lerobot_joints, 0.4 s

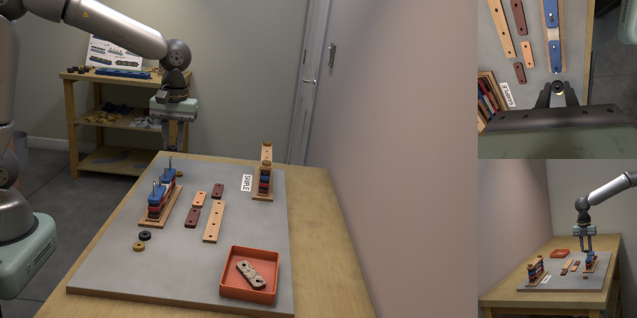R joints 47 5 -25 108 2 67 -71, 181 -390 142, 0 0 -100, 2 100 0, 25. Torso joints 404. Base. Camera -752 -579 501, 93 2 -38, 5 -99 8
{"j1.pos": 47.0, "j2.pos": 5.1, "j3.pos": -24.5, "j4.pos": 108.3, "j5.pos": 2.3, "j6.pos": 67.2, "j7.pos": -71.0, "grip.pos": 23, "t1.pos": 404.2, "forward.pos": 0.0, "left.pos": 0.0, "turn_left.pos": 0.0}

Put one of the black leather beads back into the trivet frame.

{"j1.pos": 48.6, "j2.pos": 4.2, "j3.pos": -25.9, "j4.pos": 110.0, "j5.pos": 1.9, "j6.pos": 66.4, "j7.pos": -73.8, "grip.pos": 21, "t1.pos": 404.2, "forward.pos": 0.1, "left.pos": 0.1, "turn_left.pos": 0.0}
